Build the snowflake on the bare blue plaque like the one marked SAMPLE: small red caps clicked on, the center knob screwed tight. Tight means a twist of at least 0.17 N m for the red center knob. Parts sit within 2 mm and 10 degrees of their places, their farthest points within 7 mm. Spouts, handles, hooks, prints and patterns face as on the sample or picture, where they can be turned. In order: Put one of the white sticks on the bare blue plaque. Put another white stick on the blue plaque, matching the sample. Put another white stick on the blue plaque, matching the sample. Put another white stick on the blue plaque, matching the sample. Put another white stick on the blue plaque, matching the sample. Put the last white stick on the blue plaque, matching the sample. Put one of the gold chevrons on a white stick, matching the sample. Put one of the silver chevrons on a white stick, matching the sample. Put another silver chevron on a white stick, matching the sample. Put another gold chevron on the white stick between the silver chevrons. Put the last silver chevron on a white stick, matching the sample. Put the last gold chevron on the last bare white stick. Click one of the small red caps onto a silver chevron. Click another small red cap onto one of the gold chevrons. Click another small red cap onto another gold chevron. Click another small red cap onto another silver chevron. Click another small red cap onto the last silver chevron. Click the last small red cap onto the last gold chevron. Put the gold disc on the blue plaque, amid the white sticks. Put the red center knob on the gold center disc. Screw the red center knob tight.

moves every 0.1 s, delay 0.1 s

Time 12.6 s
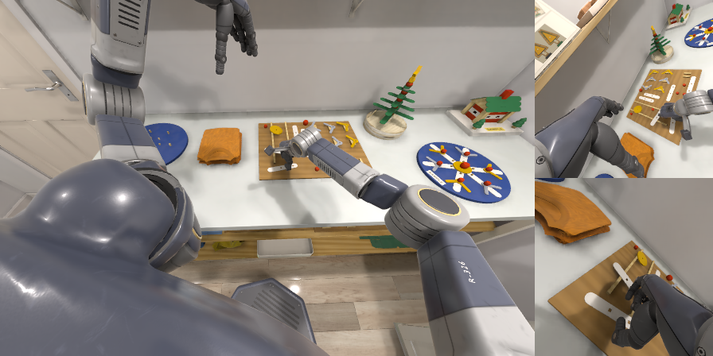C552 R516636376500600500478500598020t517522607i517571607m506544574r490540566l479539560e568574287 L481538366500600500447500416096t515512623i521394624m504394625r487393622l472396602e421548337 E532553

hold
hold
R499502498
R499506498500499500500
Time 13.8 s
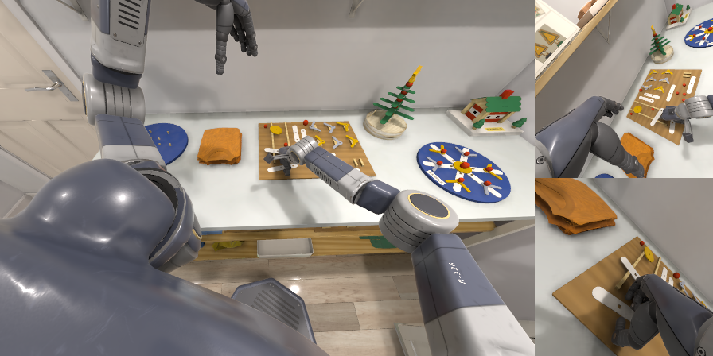C552 R515644375500600500478500597020t517522607i517571607m506544574r490540566l479539560e567577287 L481538366500600500447500416096t515512623i521394624m504394625r487393622l472396602e421548337 E532553

hold
R500500498
hold
R500500498
hold
hold
Rt501505500i501495501
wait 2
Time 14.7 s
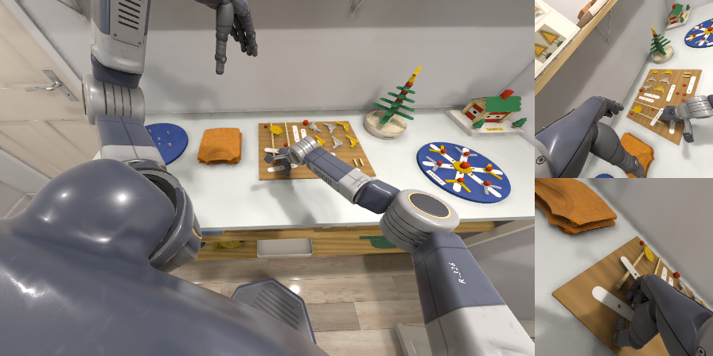C552 R515644375500600500478500597017t517525607i517570608m506544574r490540566l479539560e567577287 L481538366500600500447500416096t515512623i521394624m504394625r487393622l472396602e421548337 E532553

Rt500502500i500495500
Ri500495500
Rt500502500i500495500
Rt500503500i501495500
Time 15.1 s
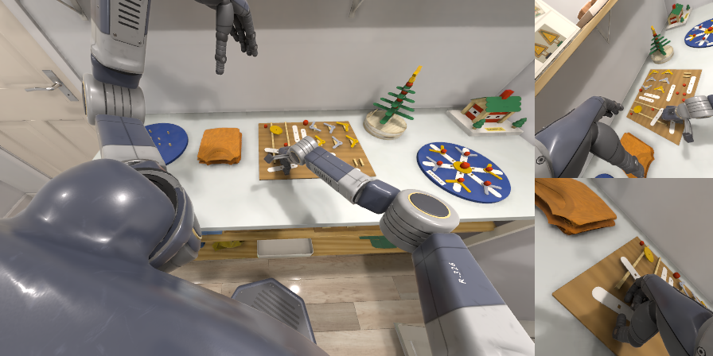C552 R515644375500600500478500597011t517528607i518565608m506543574r490540566l479539560e567577287 L481538366500600500447500416096t515512623i521394624m504394625r487393622l472396602e421548337 E532553

Rt500503500i501495500
Rt500499499i500499499
Rt500502498i500497498m500500498r500500499l500500499
Rt500503498i500496498m500500497r500500497l500500497
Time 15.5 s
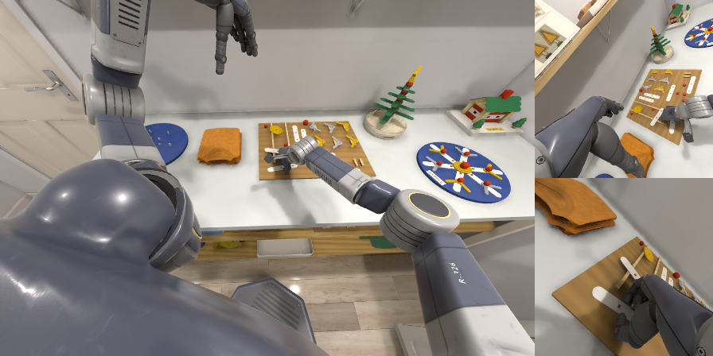C552 R515644375500600500478500597010t517528607i518563608m506543574r490540566l479539560e567577287 L482538366500600500447500416096t515512623i521394624m504394625r487393622l472396602e421548337 E532553

Rm500500497
Rm500500497r500500497l500500497
Rm500500497r500500497
Rt500503498m500500497r500500497l500501498
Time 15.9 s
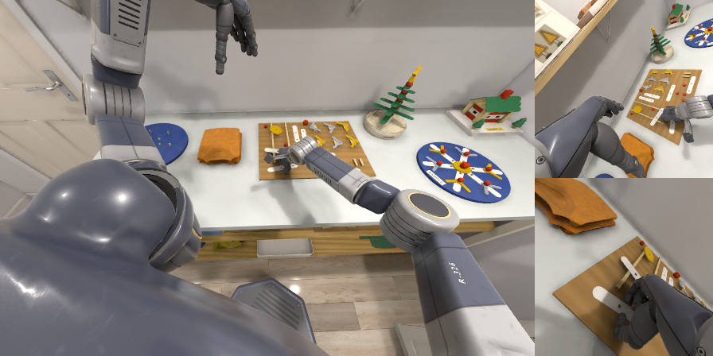C552 R515644375500600500477500597009t517529607i518563608m506544570r490540562l479539556e567577287 L482538366500600500447500416096t515512623i521394624m504394625r487393622l472396602e421548337 E532553

hold
Rm500500497r500501497l500501498
Lm500501500
Li498500500m500515500r500508501l500501501
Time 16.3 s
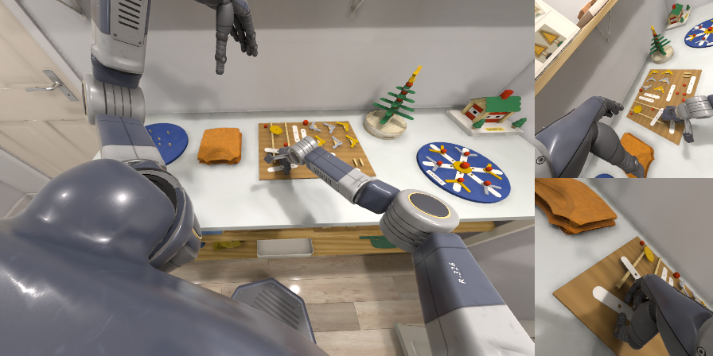C552 R515644375500600500477500597009t517529607i518563608m506544566r490541558l478541553e567577287 L481538366500600500447500416096t515512623i521394624m504394625r487393622l472396602e421548337 E532553

Rm500501498r499501499l500501499 Li496500500m500547485r500538496l502520507
Li495500500m501554465r502562471l505552498
Lm502540454r502552451l507561471
Li498500500m502516466r503524452l505539452
